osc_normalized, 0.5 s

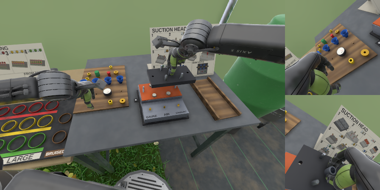R 549 -37 179, 1 1 -100, 99 15 1, 15, tips 15 31 124, 24 61 125, 7 61 125, -10 43 56, -22 42 51. L 366 285 108, 0 0 -100, -94 -34 0, 23, tips 15 -20 124, 15 -73 125, 6 -44 74, -10 -40 66, -21 -39 60. Base. Head 10 49. Camera 100 15 508, 65 12 -76, 18 -98 0

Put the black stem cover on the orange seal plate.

[-0.110, 0.222, -0.160, 0.008, 0.003, -0.016, 0.98, 0.000, 0.000, 0.000, 0.000, 0.000, 0.000, 0.000, 0.000, 0.000, 0.000, 0.000, 0.000, 0.000, 0.000, 0.000, 0.000, 0.000, 0.000, 0.000, 0.000, 0.000, 0.52, 0.000, 0.000, 0.000, 0.000, 0.000, 0.000, 0.000, 0.000, 0.000, 0.000, 0.000, 0.000, 0.000, 0.000, 0.000, 0.000, 0.000, 0.000, 0.000, 0.000]
